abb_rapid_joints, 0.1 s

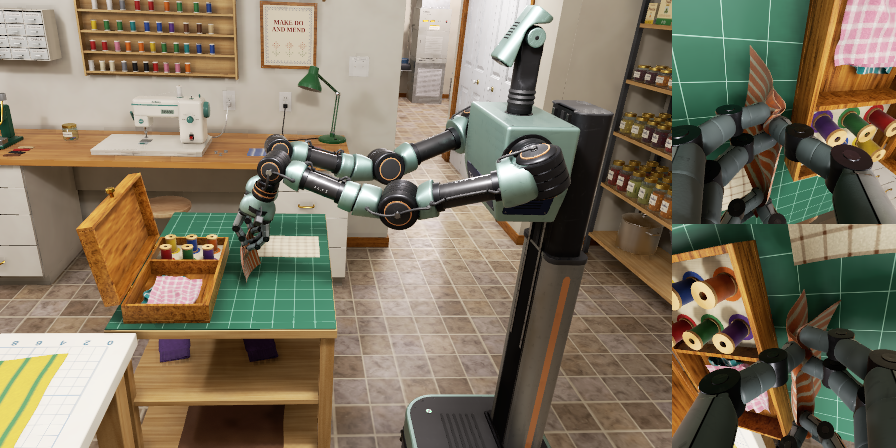R joints 63 -16 43 -4 -85 -165, 749 -54 981, 35 13 -93, -94 8 -35, 0, tips 0 7 141, 12 20 145, -12 18 146. L joints 63 -16 44 -5 -85 -164, 748 52 981, 36 -12 -93, 93 9 35, 0, tips 0 -3 143, 12 -18 144, -12 -12 147. Torso joints 700. Base. Camera 569 1316 1582, -4 -92 -40, -100 3 3
T_ROB_R: MoveAbsJ [63.0,-15.6,43.4,-4.4,-85.1,-164.7], vmax, fine, tool0;
T_ROB_R: g_MoveTo 0.0;
T_ROB_R: Set_thumb [0.0,6.8,141.2];
T_ROB_R: Set_index [11.5,19.8,144.5];
T_ROB_R: Set_middle [-11.5,18.0,145.6];
T_ROB_L: MoveAbsJ [62.6,-16.1,44.1,-5.3,-85.1,-163.9], vmax, fine, tool0;
T_ROB_L: g_MoveTo 0.0;
T_ROB_L: Set_thumb [0.0,-2.6,143.4];
T_ROB_L: Set_index [11.5,-18.2,144.3];
T_ROB_L: Set_middle [-11.5,-12.3,146.7];
Set_torso [699.7];
Set_base [0.0,0.0,0.0];

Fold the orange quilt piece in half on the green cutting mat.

T_ROB_R: MoveAbsJ [62.8,-15.7,43.6,-4.5,-85.0,-164.7], vmax, fine, tool0;
T_ROB_R: Set_thumb [0.0,10.8,138.9];
T_ROB_R: Set_index [11.5,17.2,143.7];
T_ROB_R: Set_middle [-11.5,10.6,143.3];
T_ROB_L: MoveAbsJ [62.6,-16.1,43.8,-5.3,-85.0,-163.6], vmax, fine, tool0;
T_ROB_L: Set_thumb [0.0,-11.5,138.4];
T_ROB_L: Set_index [11.5,-17.7,144.7];
T_ROB_L: Set_middle [-11.5,-0.5,142.5];
